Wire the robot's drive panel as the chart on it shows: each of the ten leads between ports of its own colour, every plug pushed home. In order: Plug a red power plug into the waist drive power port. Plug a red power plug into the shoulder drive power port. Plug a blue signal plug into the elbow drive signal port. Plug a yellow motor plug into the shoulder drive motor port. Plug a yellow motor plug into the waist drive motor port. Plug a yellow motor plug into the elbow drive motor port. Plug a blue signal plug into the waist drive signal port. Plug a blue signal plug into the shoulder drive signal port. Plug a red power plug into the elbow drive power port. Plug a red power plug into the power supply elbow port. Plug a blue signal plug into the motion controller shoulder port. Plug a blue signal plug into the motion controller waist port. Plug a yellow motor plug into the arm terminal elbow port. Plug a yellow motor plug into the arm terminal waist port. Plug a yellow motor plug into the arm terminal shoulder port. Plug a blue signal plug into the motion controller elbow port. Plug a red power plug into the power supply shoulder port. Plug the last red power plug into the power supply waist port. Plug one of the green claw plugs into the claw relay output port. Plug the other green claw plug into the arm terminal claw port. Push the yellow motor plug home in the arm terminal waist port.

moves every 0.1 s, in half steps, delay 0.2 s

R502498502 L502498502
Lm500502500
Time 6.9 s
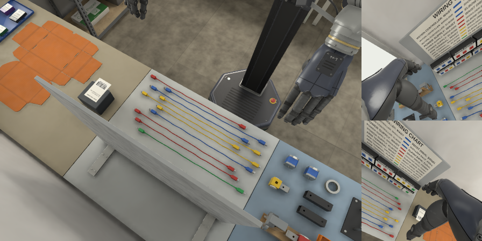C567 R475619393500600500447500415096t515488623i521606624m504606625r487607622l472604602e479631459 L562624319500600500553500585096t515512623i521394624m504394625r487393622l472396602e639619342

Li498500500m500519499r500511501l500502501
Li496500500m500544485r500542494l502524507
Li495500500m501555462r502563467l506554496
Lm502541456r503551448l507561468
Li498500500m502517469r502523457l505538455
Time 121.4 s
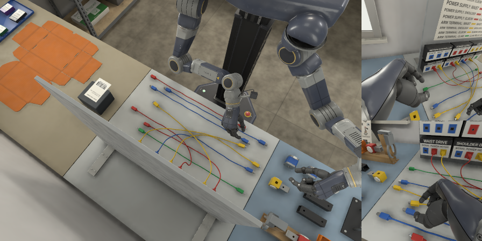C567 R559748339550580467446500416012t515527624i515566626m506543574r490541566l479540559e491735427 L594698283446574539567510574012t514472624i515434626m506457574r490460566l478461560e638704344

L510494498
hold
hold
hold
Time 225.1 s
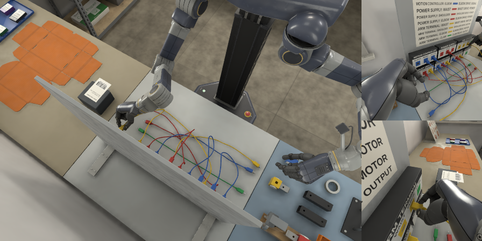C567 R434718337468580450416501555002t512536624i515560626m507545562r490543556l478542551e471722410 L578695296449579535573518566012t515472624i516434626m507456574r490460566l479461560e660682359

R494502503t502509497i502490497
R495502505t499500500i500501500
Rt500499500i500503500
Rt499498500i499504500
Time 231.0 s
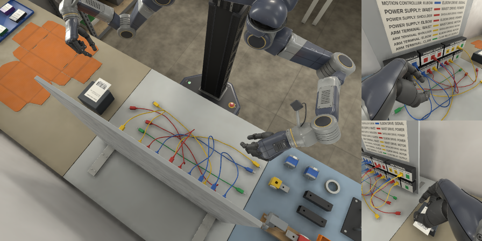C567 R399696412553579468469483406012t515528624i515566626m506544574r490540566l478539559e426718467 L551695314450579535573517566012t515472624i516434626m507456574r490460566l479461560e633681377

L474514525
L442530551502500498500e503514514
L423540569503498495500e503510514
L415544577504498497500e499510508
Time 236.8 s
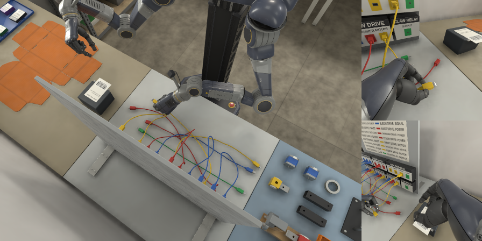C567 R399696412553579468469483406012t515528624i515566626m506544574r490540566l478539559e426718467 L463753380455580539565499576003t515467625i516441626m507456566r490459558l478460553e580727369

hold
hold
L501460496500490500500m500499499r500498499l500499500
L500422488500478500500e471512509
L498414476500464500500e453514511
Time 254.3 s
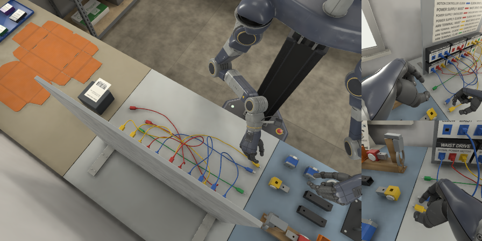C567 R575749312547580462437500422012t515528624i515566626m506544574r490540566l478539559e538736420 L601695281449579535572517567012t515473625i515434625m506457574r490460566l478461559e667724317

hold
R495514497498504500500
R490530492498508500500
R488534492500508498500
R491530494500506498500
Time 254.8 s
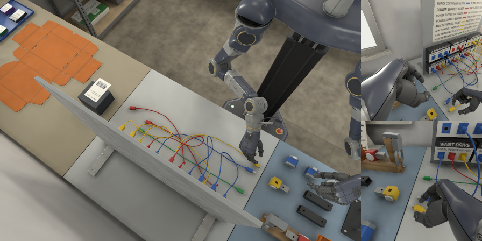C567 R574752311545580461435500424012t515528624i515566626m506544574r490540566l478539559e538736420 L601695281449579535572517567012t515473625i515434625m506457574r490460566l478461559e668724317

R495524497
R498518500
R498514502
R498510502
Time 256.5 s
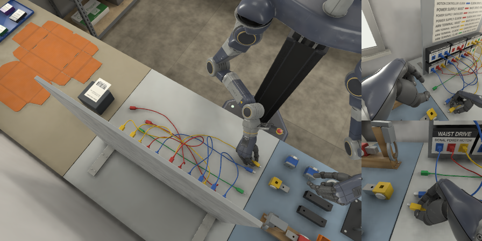C567 R573760309545580459433500426003t515533625i516557626m506544573r490540565l479539559e536735421 L601695281449579535572517567012t515473625i515434625m506457574r490460566l478461559e667724317

R498486502t501518494m500500497r500500497
R499472504i502482493m500500497l500500498
R501464504t502517495m500500497r500500497l500500498
R500476502
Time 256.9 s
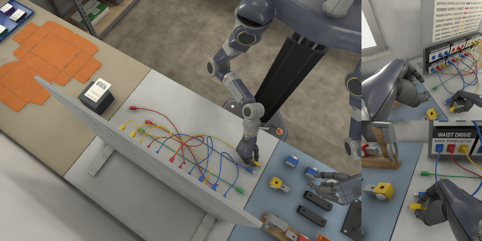C567 R573757310545580459433500426001t515535624i519557626m506544569r491540561l479539555e537736421 L601695281449579535572517567012t515473625i515434625m506457574r490460566l478461559e667724317

R500492502t504517494m500500497r500501497l500501498
hold
Rm500500497r499501498l500501498
hold
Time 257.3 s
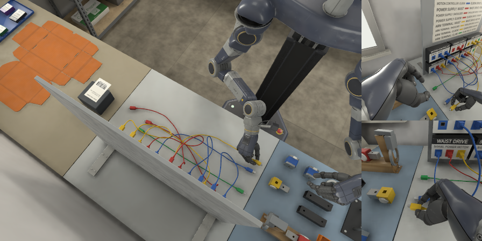C567 R573753310545580459433500426002t514534624i516557626m506544566r491540558l479540553e538736420 L601695281449579535572517567012t515473625i515434625m506457574r490460566l478461559e667724317

hold
Rt504517494m500501499r500502499l500501499e486498492
Re473494487
Re471492485
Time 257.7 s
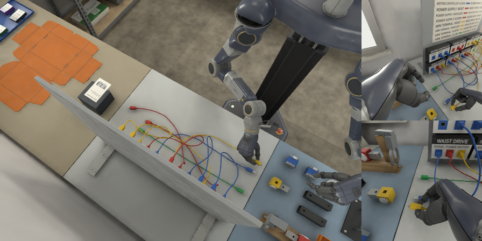C567 R573753310545580459433500426002t515534624i516558626m506545563r490542556l478541551e537736420 L601695281449579535572517567012t515473625i515434625m506457574r490460566l478461559e668724317

Re469492485
R496494503500502498500e468490483
R485462505501508492500e484494491
R467432508503512481500e504500499
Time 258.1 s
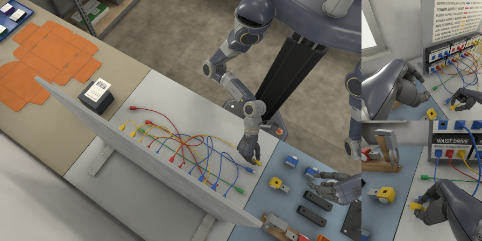C567 R573753310545579459432500426002t516534624i516557626m506545563r490542556l478542551e529734416 L601695281449579535572517567012t515473625i515434625m506457574r490460566l478461559e668724317

R438420516505518471500
R412420520505526462500
R400424523506528458500
R397432525506528456500
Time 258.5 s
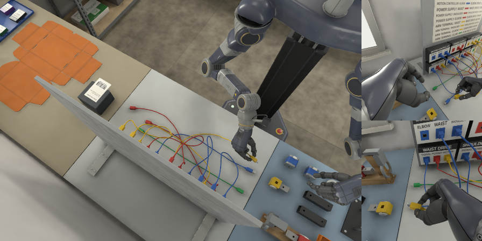C567 R560736312554570454424518437002t516534624i516557626m506545563r490543556l478542551e530734418 L601695281449579535572517567012t515473625i515434625m506457574r490460566l478461559e667724317

R397440525506528456500
R397444525506528456500e453480499
R397448523508528458500
R395454526508528456500
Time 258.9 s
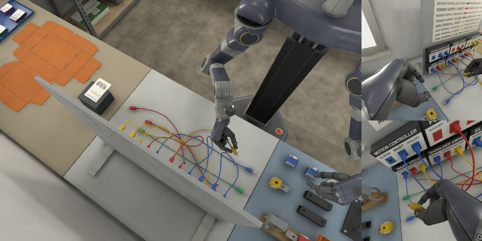C567 R537722317564552444423547456002t516534624i516557626m506545563r490543556l478542551e526732419 L601695281449579535572517567012t515473625i515434625m506457574r490460566l478461559e667724317

R399462527506528456500
R402472528506530456500e469480510
R406484530506530456500e471478520
R406496530506528458500e477482520
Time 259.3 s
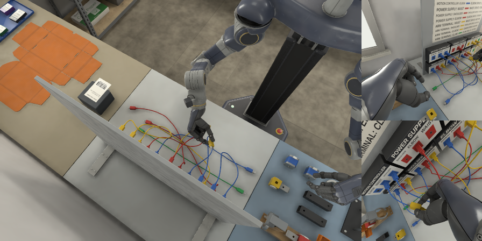C567 R514713322565534432436573476002t516534624i516557626m506545563r490543556l478542551e516727420 L601695281449579535572517567012t515473625i515434625m506457574r490460566l478461559e668724317

R406502532506528458500e483486515
R408504531506530456500e483486509 L500500502
R410502531506530456500e479484506
R410500531506528458500e474480505
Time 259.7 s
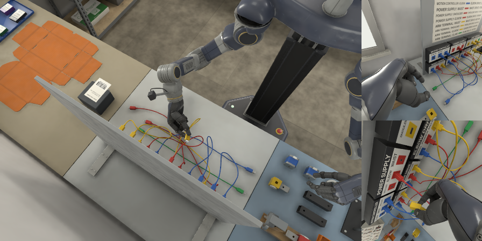C567 R493712328557517419461592492002t516534624i516558626m506545563r490543556l478542551e512724423 L601695281449579535572517567012t515473625i515434625m506457574r490460566l478461559e667724317

R412502531506528458500e472478503
R411504527506528458500
R416516509506524464500t501517494
R426528487505520475500
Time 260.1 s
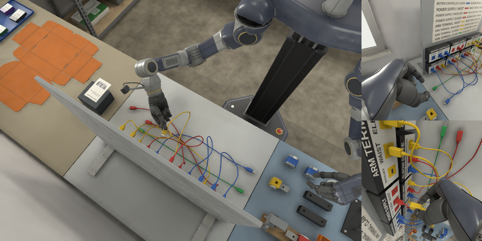C567 R472712334542505409493600502002t516534624i516558626m506545563r490543556l478542551e506719424 L601695281449579535572517567012t515473625i515434625m506457574r490460566l478461559e667724317

R447530475503512485500
R467526474501506494500
R481520477
R489512484
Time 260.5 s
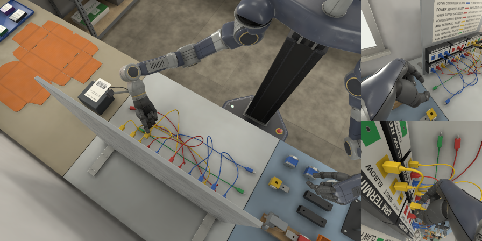C567 R458719328533501406507600504002t516534624i516558626m506545563r490543556l478542551e501715419 L601695281449579535572517567012t515473625i515434625m506457574r490460566l478461559e667724317

R494506491
hold
hold
hold
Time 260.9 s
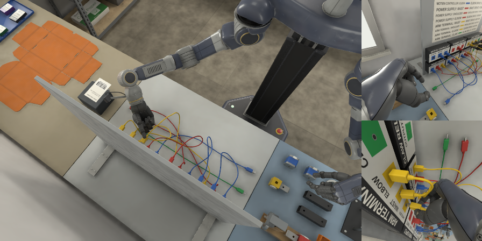C567 R457720327532502405507600504002t516534624i516558626m506545563r490543556l478542551e500714417 L601695281449579535572517567012t515473625i515434625m506457574r490460566l478461559e667724317

R502498500
R500498498498498502500
R500500498497496505500
R502500498
R502498498498498502500
R502498498497498505500
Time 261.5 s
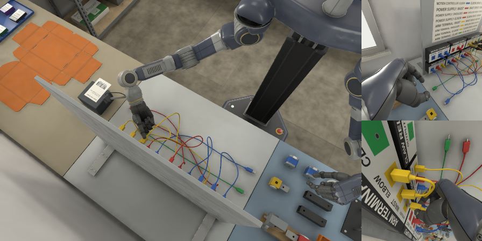C567 R457721326534501406505600503002t516534624i516558626m506545563r490543556l478542551e500714417 L601695281449579535572517567012t515473625i515434625m506457574r490460566l478461559e667724317

hold
R500500500498498502500
R500498498
R499498496
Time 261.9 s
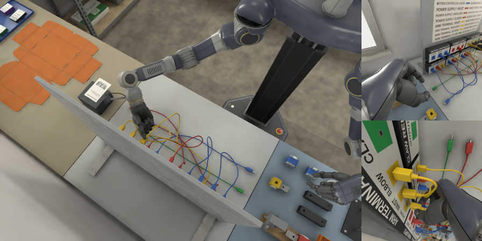C567 R457721326535500406503600501002t516534624i516558626m506545563r490543556l478542551e500715417 L601695281449579535572517567012t515473625i515434625m506457574r490460566l478461559e667724317

R497498494
R497496494
hold
hold
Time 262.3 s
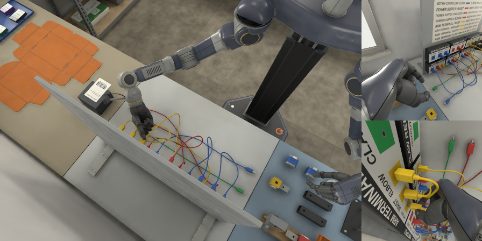C567 R456721325535500406503600501001t515535624i516557625m506545563r490543556l478542551e500714416 L601695281449579535572517567012t515473625i515434625m506457574r490460566l478461559e667724317

hold
hold
hold
hold
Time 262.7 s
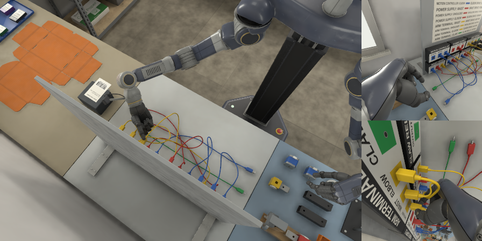C567 R456721325535500406503600501001t515535624i516557625m506545563r490543556l478542551e500714416 L601695281449579535572517567012t515473625i515434625m506457574r490460566l478461559e667724317

hold
hold
R499494494t502520492i504479491
R498492490t503530486i506469484l500500501
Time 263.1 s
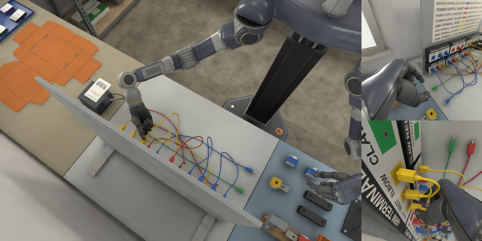C567 R456721325535500406503600501001t516535624i516557625m506545563r490543556l478542551e499714416 L601695281449579535572517567012t515473625i515434625m506457574r490460566l478461559e667724317

R496492491t504532485i507467482
R496492489t504532484
Ri507466481
R498492490
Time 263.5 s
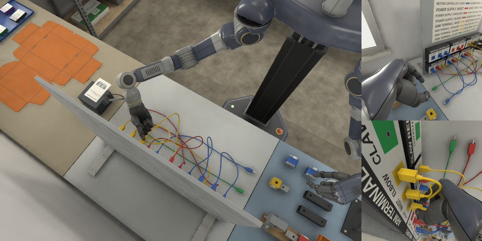C567 R455720325535501406503600502000t515536624i516557625m506545563r490543556l478542551e499713415 L601695281449579535572517567012t515473625i515434625m506457574r490460566l478461559e667724317

L502500500
hold
hold
R497492486
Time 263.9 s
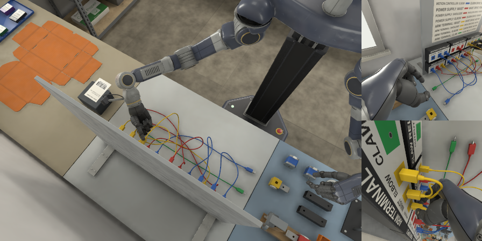C567 R455720324535501406503600502000t514536624i516558626m506545563r490543556l478542551e498713415 L601695281449579535572517567012t515473625i515434625m506457574r490460566l478461559e667724317

R497490482
R494488479
R492488477
hold
hold
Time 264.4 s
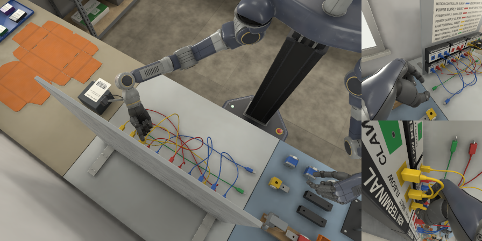C567 R455720323535501406504600503000t514536623i516558626m506545563r490543556l478542551e498712414 L601695281449579535572517567012t515473625i515434625m506457574r490460566l478461559e667724317

hold
R498494490
R501498496t506531485
R502500498t504523491i505473488m500500502r500499502l501499501
